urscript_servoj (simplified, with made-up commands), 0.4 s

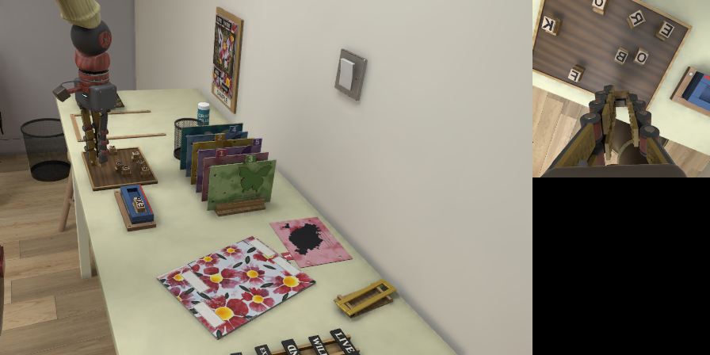R joints -39 13 42 100 0 25 11, 406 302 72, 1 1 -100, 46 -89 -1, 15. Torso joints 260. Camera 297 -795 596, 41 79 -46, 91 -40 11
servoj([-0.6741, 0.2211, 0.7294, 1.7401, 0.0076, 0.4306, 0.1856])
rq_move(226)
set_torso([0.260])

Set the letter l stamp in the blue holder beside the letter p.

servoj([-0.5474, 0.1464, 0.7106, 1.7989, -0.0057, 0.4750, 0.8392])
rq_move(235)
